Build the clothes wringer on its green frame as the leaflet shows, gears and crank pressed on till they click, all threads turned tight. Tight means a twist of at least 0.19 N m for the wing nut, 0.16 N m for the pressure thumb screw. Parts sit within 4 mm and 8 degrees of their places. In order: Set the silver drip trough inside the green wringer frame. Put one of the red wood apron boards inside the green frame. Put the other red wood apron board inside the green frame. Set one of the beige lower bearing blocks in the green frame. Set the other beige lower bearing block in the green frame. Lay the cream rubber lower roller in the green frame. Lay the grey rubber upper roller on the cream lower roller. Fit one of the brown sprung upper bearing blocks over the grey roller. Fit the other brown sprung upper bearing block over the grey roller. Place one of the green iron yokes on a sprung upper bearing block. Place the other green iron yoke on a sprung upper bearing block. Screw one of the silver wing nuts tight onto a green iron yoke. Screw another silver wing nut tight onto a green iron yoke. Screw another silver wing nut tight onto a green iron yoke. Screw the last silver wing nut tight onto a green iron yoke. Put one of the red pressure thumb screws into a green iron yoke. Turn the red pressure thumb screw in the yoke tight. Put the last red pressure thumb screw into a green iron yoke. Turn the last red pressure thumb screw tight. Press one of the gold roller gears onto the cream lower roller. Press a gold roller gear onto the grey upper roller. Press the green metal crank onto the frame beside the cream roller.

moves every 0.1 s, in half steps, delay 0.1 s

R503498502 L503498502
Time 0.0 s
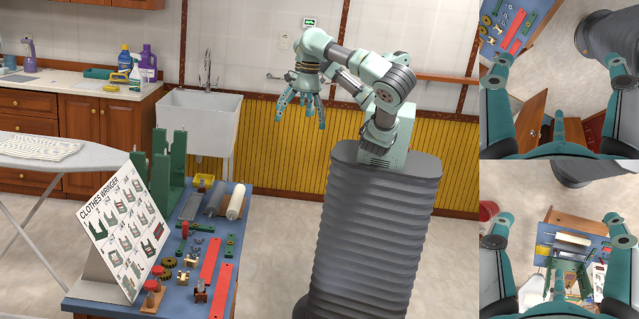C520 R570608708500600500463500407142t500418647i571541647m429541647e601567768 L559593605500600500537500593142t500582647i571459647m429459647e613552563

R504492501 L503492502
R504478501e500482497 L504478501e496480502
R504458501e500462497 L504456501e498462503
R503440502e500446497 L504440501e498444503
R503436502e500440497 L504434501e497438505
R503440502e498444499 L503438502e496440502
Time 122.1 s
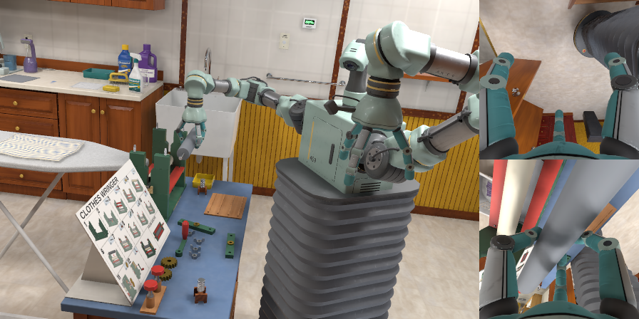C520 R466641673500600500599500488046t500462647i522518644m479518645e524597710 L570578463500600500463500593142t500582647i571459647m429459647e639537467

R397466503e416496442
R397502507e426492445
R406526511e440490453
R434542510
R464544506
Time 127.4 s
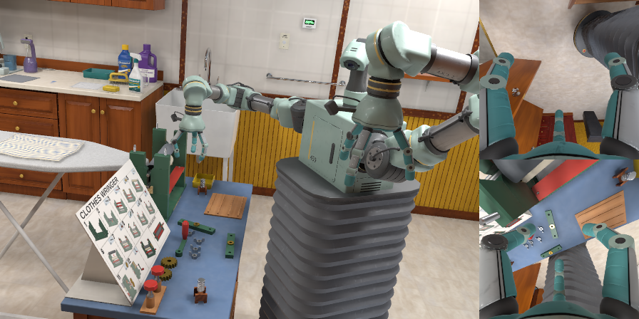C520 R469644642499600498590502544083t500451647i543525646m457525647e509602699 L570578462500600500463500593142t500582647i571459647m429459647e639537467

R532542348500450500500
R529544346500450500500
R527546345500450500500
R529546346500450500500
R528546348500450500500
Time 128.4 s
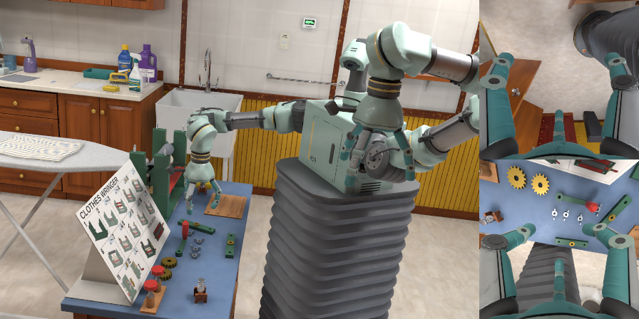C520 R481664576500600499536501593083t500451647i543525646m457525647e479616646 L571579462500600500463500593142t500582647i571459647m429459647e639537467

R528546348499450502500e503526347
R526546349497450500500
R525544355497452500500
R523542364499456502500
R519542393499464502500
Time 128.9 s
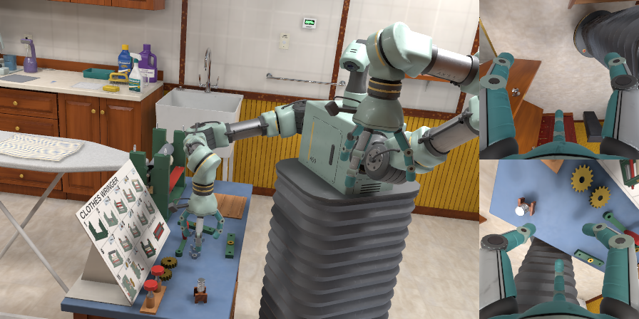C520 R487675543501600500499500600083t500451647i543525647m457525647e480620614 L571579462500600500463500593142t500582647i571459647m429459647e639537467

R514546429499476502500
R507540466497488500500
hold
hold
hold
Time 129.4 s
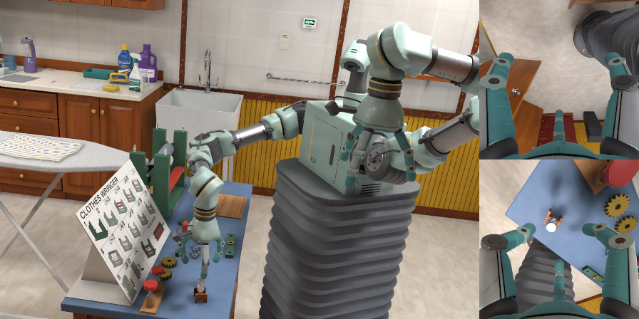C520 R489684528501600500482500598083t500451647i543525647m457525647e485623599 L571579462500600500463500593142t500582647i571459647m429459647e639537467

R502498504500500500500
hold
R502498501t500493500i492496501m508495501
Ri496497502m505497502
R500496503i495497502m505497502
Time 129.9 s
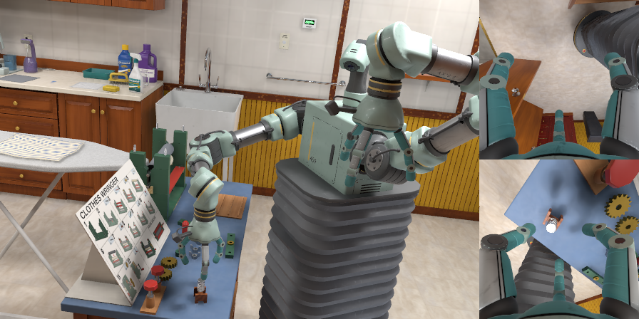C520 R489684528501600500482500598081t500449647i541524647m459524647e485623599 L571579462500600500463500593142t500582647i571459647m429459647e639537467

Ri495497501m506496501
Ri493496501m507496501
Ri493496500m507496500
Ri493496500m508495500
Ri492496499m508495499
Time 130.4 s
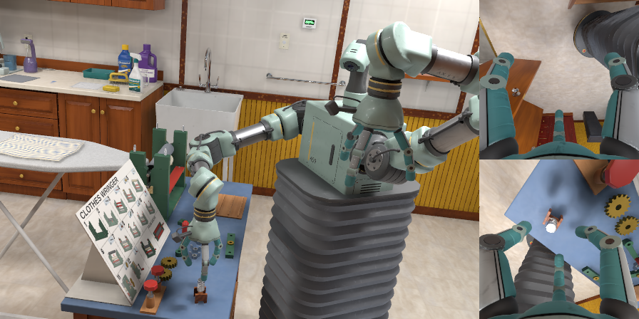C520 R489684528501600500482500598070t500444647i532518649m469518649e485623599 L571579462500600500463500593142t500582647i571459647m429459647e639537467

Ri492496499m508495499
Ri492496499m508495499
Ri493496499m508496499
Ri493496499m507496499
Ri494496499
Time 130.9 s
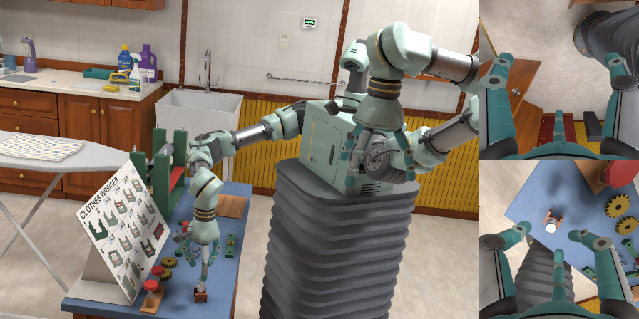C520 R489684528501600500482500598053t500444647i521512648m480511648e485623599 L571579462500600500463500593142t500582647i571459647m429459647e639537467

hold
hold
hold
R501498506
hold
hold
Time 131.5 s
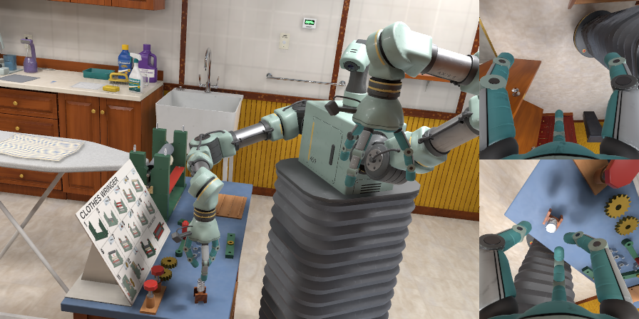C520 R489684528501600500482500598045t500444647i515509647m485509647e485623599 L571579462500600500463500593142t500582647i571459647m429459647e639537467

R499498504
hold
hold
R499522504
R500548507
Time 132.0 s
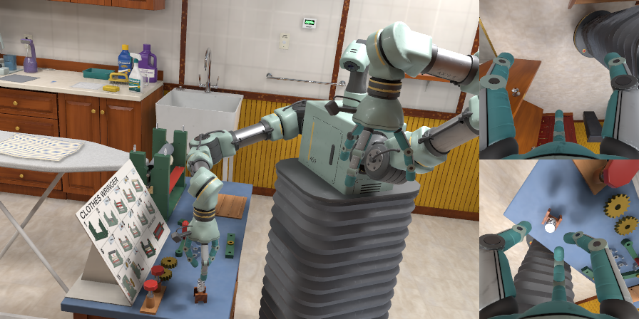C520 R489684528501600500482500598045t500444647i515508647m485509647e484623599 L571579462500600500463500593142t500582647i571459647m429459647e639537467

R500574507502500501500
R501582506
R500574503e517536493
R502560504
R503534502
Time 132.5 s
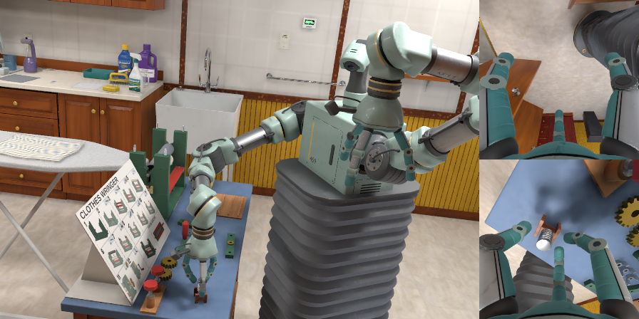C520 R488699529500600501482500598045t500444647i515508647m485509647e487631599 L571579462500600500463500593142t500582647i571459647m429459647e639537467

hold
R502502501
R500498503
R500498503
Rt500511500
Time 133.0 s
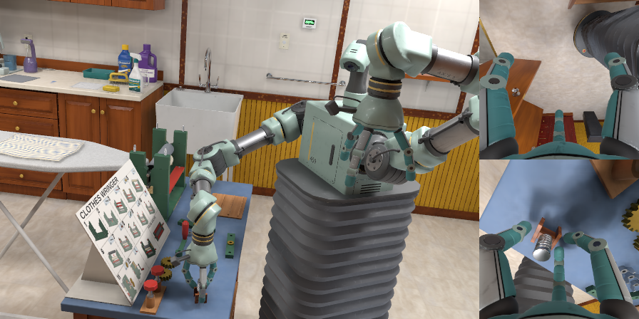C520 R489703529500600500482500598045t500444647i515508647m485509647e488633599 L571579462500600500463500593142t500582647i571459647m429459647e639537467

Rt500510500
Rt500509500
Rt500508500
Rt500507500
Rt500507500
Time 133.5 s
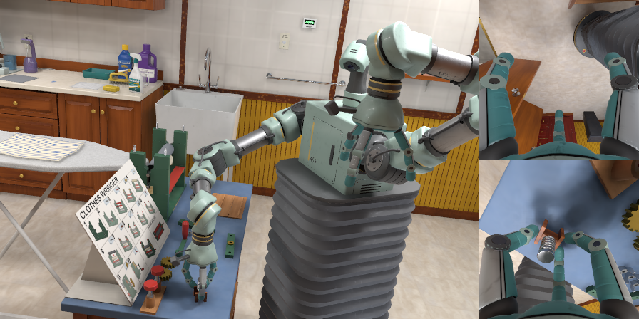C520 R488703529500600500482500598036t500457647i515509647m485509647e488633599 L571579462500600500463500593142t500582647i571459647m429459647e639537467

Rt500507500m500500499
Rt500507500m500499499
Rt500508500m500498499
Ri500496499m500496498
Ri500495498m501494498
Ri500494499m501493499
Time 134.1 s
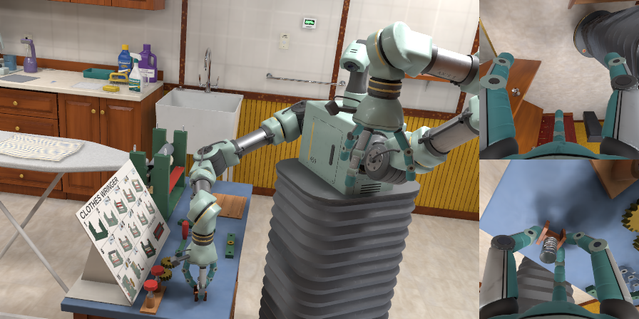C520 R488702529500600500482500598035t500461648i515510647m485510647e488633599 L571579462500600500463500593142t500582647i571459647m429459647e639537467

hold
hold
R496480509
R489460522
R472440549500504500500
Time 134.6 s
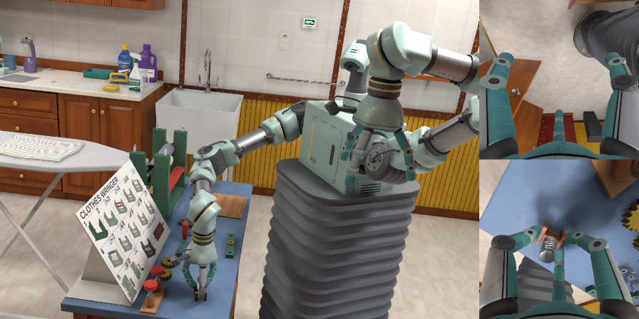C520 R488702529500600500482500598034t500460649i515509647m485509647e488633599 L571579462500600500463500593142t500582647i571459647m429459647e639537467

R458430580500506500500
R445424605500508500500
R436420617500508500500
R433418622500510500500
R433418622500510500500e478446614
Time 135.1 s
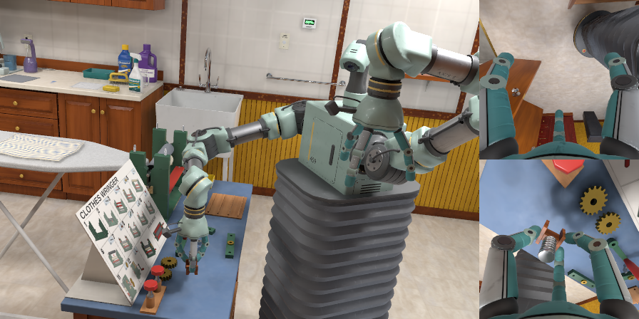C520 R479688545500600500486500599034t500460649i515509647m485509647e480623616 L571578462500600500463500593142t500582647i571459647m429459647e639537467

R435418623500510500500e486446613
R436418621500508500500e494446609
R435418623501508498500e501444606
R433418622501508498500
R433418622501510498500
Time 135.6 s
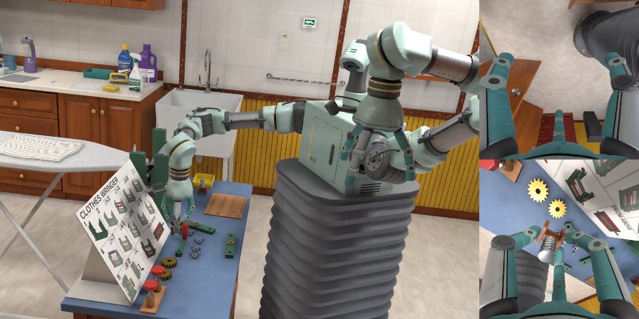C520 R465671571500600500492500600034t500460649i515509647m485509647e477611641 L571578462500600500463500593142t500582647i571459647m429459647e639537467

R433418622500510500500
R433418622500510500500
R435418623500508500500
R436418621500508500500
R437418622502508501500
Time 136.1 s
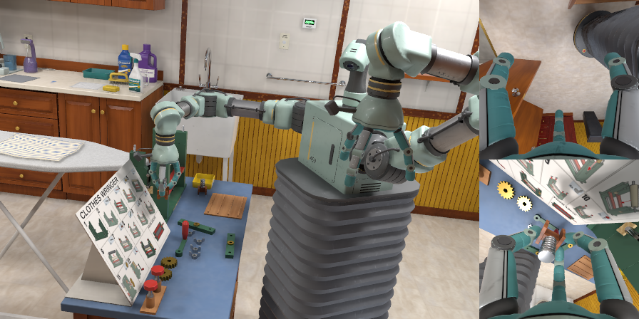C520 R450654597500600500499500600034t500460649i515509647m485509647e481599660 L571578462500600500463500593142t500582647i571459647m429459647e639537467

R441422625502510501500
R447424629502510501500
R455428632500510500500
R460432631500508500500
R472448615500508500500
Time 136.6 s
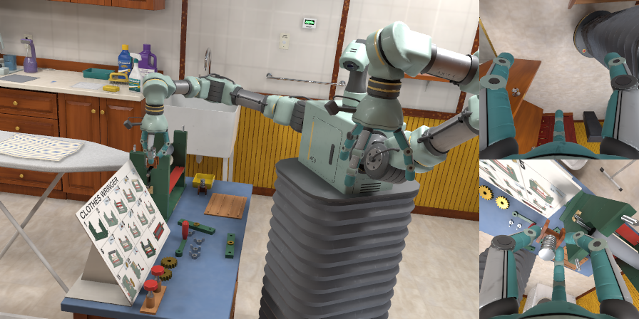C520 R438638623500600500506500600034t500460649i515509647m485509647e487588673 L571578462500600500463500593142t500582647i571459647m429459647e639537467

R481466592
R490496559502504501500
R496518534
R500522514
R502512504
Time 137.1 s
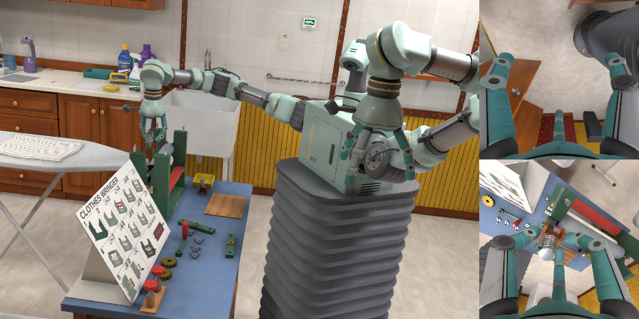C520 R433633642500600500510500600034t500460649i515509647m485509647e492585680 L571578463500600500463500593142t500582647i571459647m429459647e639537467

hold
hold
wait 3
R503498500
R502498497
hold
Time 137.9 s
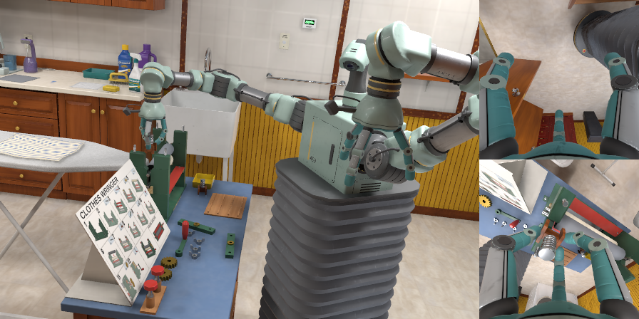C520 R433635642500600500510500599034t500460649i515509647m485509647e492586680 L571578462500600500463500593142t500582647i571459647m429459647e639537467

hold
hold
hold
R504520498496498502500
R503544495493498503500
R503566495492498501500
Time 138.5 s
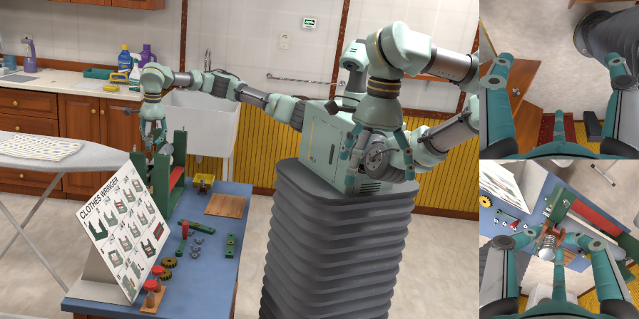C520 R433635642500600500510500600034t500460649i515509647m485509647e492586680 L571578462500600500463500593142t500582647i571459647m429459647e639537467

R502568497
R503560500
R503550500
R503542500
R503536500
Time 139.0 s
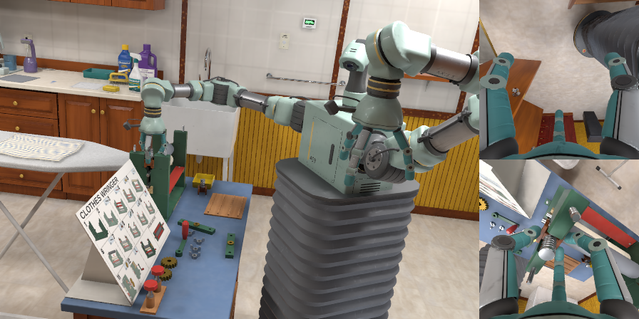C520 R433649641499600496509504600034t500460649i515509647m485509647e493594682 L570578463500600500463500593142t500582647i571459647m429459647e639537467

R503528502
Ri501500500m499500500
hold
Ri501499500
Ri501497500m500498500
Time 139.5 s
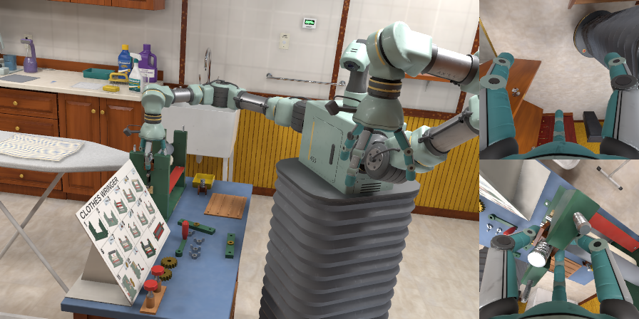C520 R433654640499600496509504600035t500459649i515510647m485510646e493596682 L571578462500600500463500593142t500582647i571459647m429459647e639537467

R504498505t500507499i501495500m500498500
R504482505i500494500
R502462504
R502432504i499498499
R506410502m500499500
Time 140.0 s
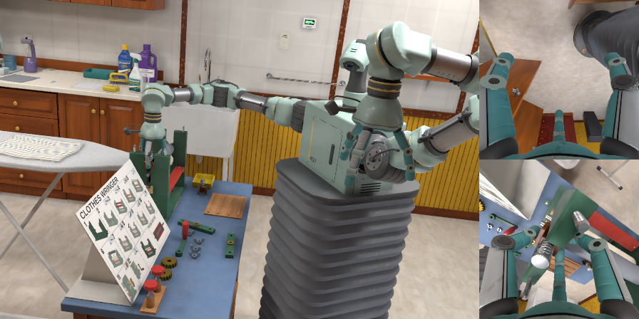C520 R433652641499600496509504600036t500460649i516509648m485510647e493595682 L570578462500600500463500593142t500582647i571459647m429459647e639537467

R522396501500492500500
R542396500498486499500i499496498
R565410502496476495500i498494498
R580432505493472495500i498493498
R587472508493468495500
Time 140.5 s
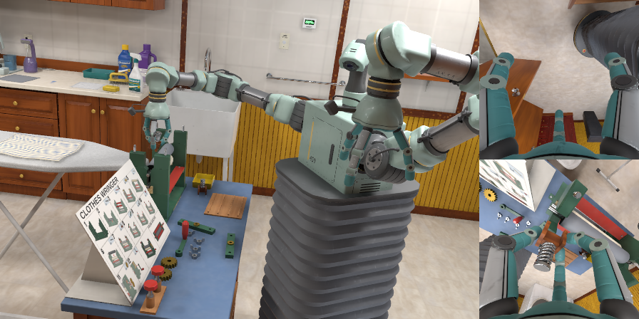C520 R439633641500600495502505600035t500461649i516510647m485511647e495586685 L570578462500600500463500593142t500582647i571459647m429459647e639537467

R588510511493468495500
R587556513493468495500
R584590513493468495500
R583616515492468497500
R583626515492468497500
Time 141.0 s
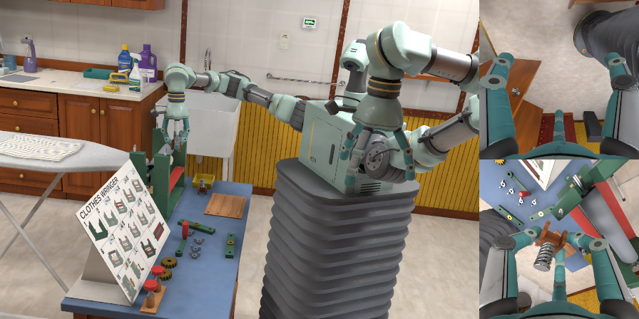C520 R457636643504600491479509597035t500461649i516510647m485511647e505589696 L571578462500600500463500593142t500582647i571459647m429459647e639537467

R584630516490468497500
R584632516490468497500
R577632516490468497500
R566630515491468499500
R537630514491470499500
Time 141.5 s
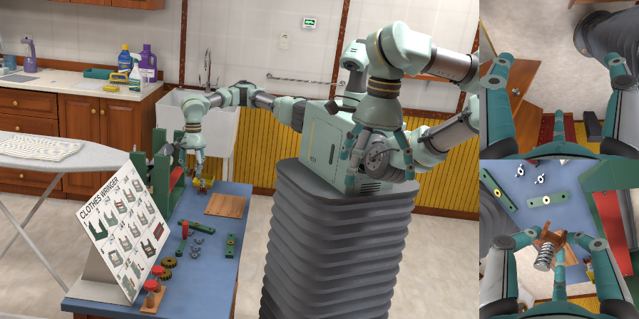C520 R474665646509599487457516589035t500461649i516510647m485511647e516599705 L571578463500600500463500593142t500582647i571459647m429459647e639537467

R506628512490470500500
R481618509491474499500
R474604506493480500500
R478584504
R490568503
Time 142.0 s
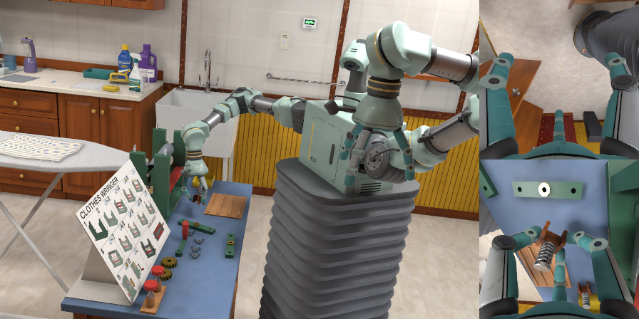C520 R476692648513598483440522577035t500461649i516510647m485511647e514605703 L570578462500600500463500593142t500582647i571459647m429459647e639537467

R499542502
hold
hold
hold
hold
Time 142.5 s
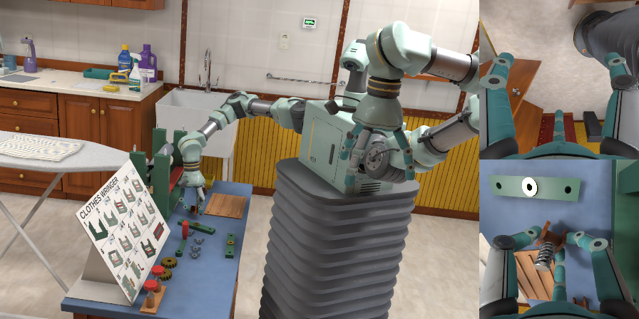C520 R474701648513597482438522575035t500461649i516510647m485511647e511609701 L571578463500600500463500593142t500582647i571459647m429459647e639537467

hold
hold
R523498485516500494500
R545498468533500489500
R564498452546498484500
R563498449549498483500e428512429
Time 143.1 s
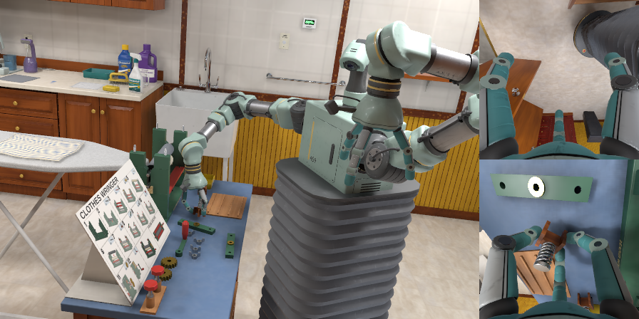C520 R479701646517598493439517577035t500461649i516510647m485511647e509609699 L571578463500600500463500593142t500582647i571459647m429459647e639537467

R549504462539500486500
R531510478526500491500
R517518493
R508522499
hold
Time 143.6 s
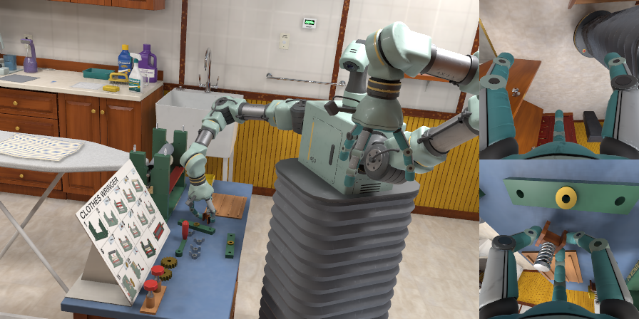C520 R487703640525596514439504579035t500461649i516510647m485511647e498612687 L570579462500600500463500593142t500582647i571459647m429459647e639537467

R502508501500500500500
hold
hold
Rt500489501i499498500m500499500
Rt500490501i499497500
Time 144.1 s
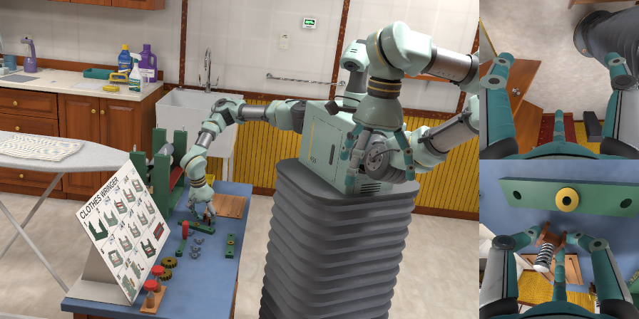C520 R487705640525596515439504579035t500460649i515510647m485511647e498613687 L571578462500600500463500593142t500582647i571459647m429459647e639537467

Rt500490500i499497500
Rt500491499i500499500
Rt500492499i500501500
Rt500493499
Rt500495499
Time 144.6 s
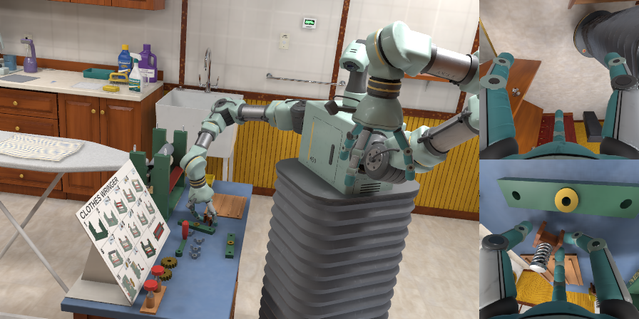C520 R487705640525596515439504579044t500444649i514507647m485510647e498613687 L571578462500600500463500593142t500582647i571459647m429459647e639537467

Rt500499499
Rt500501499
Rt500502499
Rt500502499
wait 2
R500482503t500511500i524514500m476512500
R499462504t500508500i527516500m474514500
R498428503
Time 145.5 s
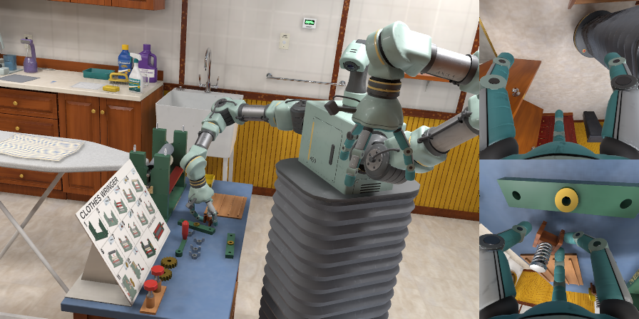C520 R487705640525596515439504579050t500447647i519511647m480512648e498613687 L571578462500600500463500593142t500582647i571459647m429459647e639537467

R498402503499502502500m490506499
R489378502501508506500
R478366499501518508500
R464356499503528512500
R455350497503536517500
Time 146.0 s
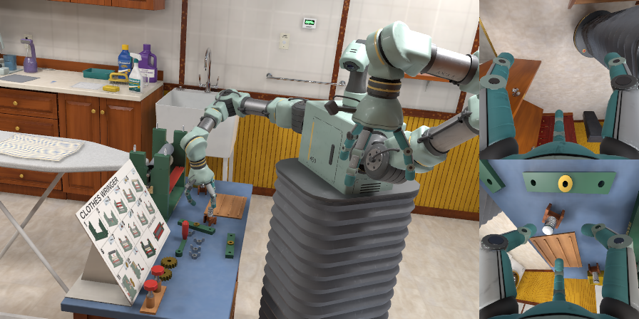C520 R485685641523596514443502582080t500452647i541524647m459524647e501604692 L571578462500600500463500593142t500582647i571459647m429459647e639537467

R450346498502540518500
R445348498502540518500
R430360499500542517500
R411378498500542517500
R386402498498542516500
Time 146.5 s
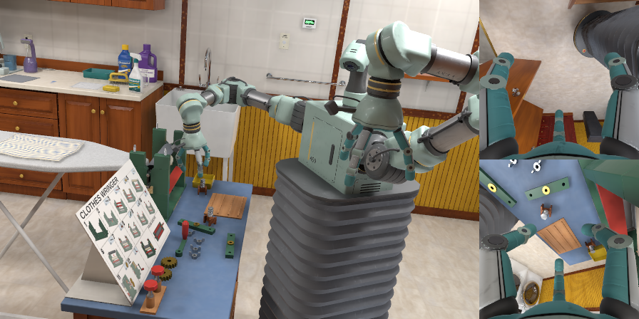C520 R473653640513599509468495595080t500452647i541524647m459524647e503593694 L571578462500600500463500593142t500582647i571459647m429459647e639537467

R369422498498540516500
R359444498497540515500
R359464498497538515500
R381490498498532513500
R410514499499524512500
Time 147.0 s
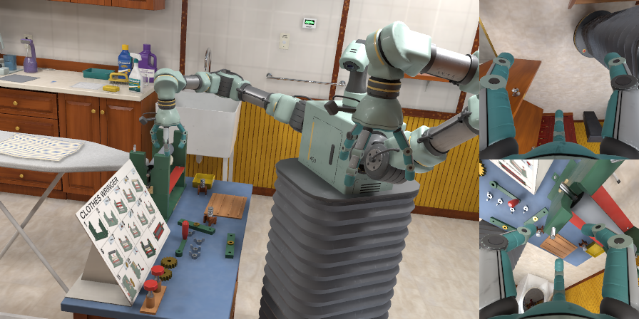C520 R445637639505600504499496600080t500452647i541524647m459524647e495586684 L570578462500600500463500593142t500582647i571459647m429459647e639537467

R450546501500514507500
R477570501
R496580502
R500574503
R503550502499500502500
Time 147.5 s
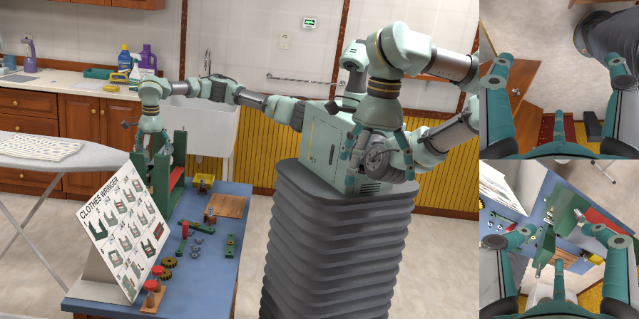C520 R433647639501600504510496599080t500452647i541524647m459524647e490590678 L571578462500600500463500593142t500582647i571459647m429459647e639537467

hold
hold
hold
R503520500
R504540501500500503500
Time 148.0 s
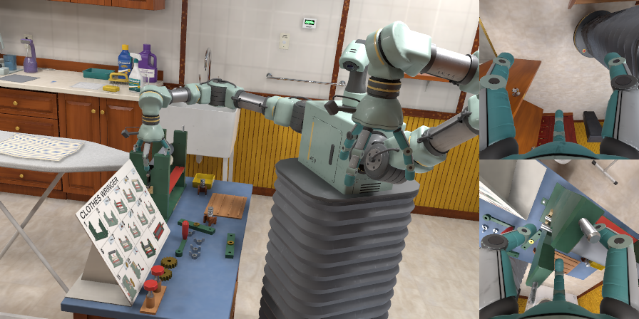C520 R433653639500600503510497599080t500452647i541524647m459524647e490594679 L571578462500600500463500593142t500582647i571459647m429459647e639537467

R505544503
R504530508
R503514512
R504504515
hold
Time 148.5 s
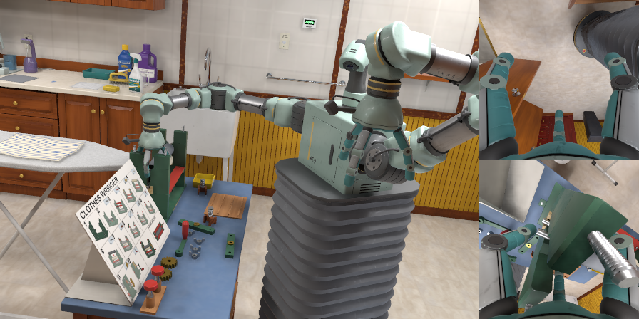C520 R433660640499600503510497599080t500452647i541524647m459524647e491597680 L570578462500600500463500593142t500582647i571459647m429459647e639537467

hold
Rt500502500
hold
Rt500502500
Rt500502500
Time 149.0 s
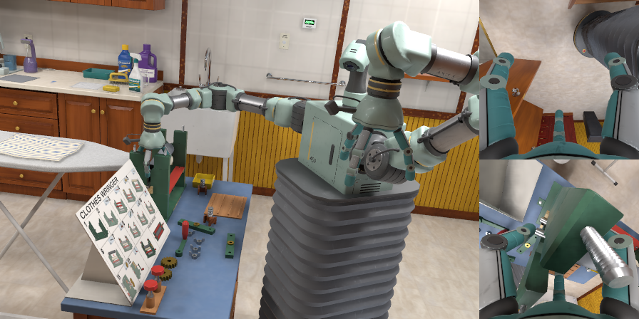C520 R433661641499600503510497599081t500451647i541524647m459524647e491597681 L571578462500600500463500593142t500582647i571459647m429459647e639537467

Rt500502500
Rt500502500
hold
hold
R502484494
R503468490
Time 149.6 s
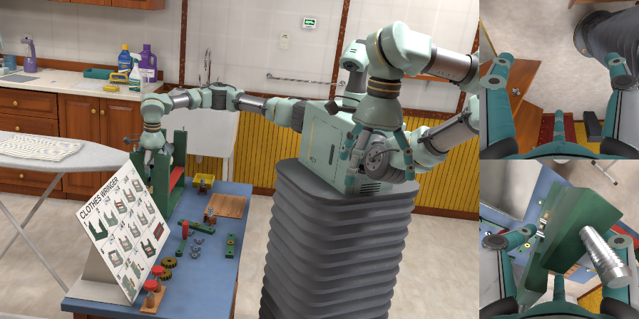C520 R433661641499600503510497599080t500452647i541524647m459524647e491597681 L571578462500600500463500593142t500582647i571459647m429459647e639537467

R501436488
R502410494t500499500
R506396495500498500500
R517396490500494500500
R543414471498486499500
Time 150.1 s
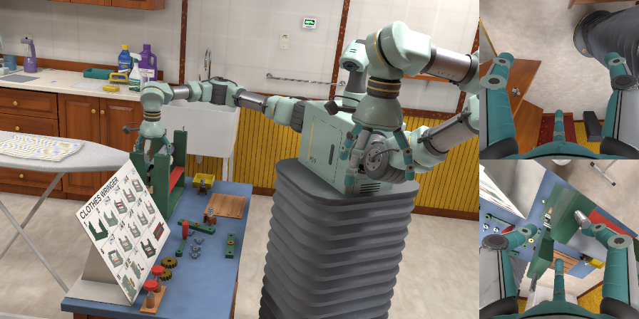C520 R433648640499600503510497599080t500452647i541524647m459524647e491591680 L570578462500600500463500593142t500582647i571459647m429459647e639537467

R571436452498476499500
R598458435498466499500
R614478426498460499500
R614516429500458497500
R607556436500458497500
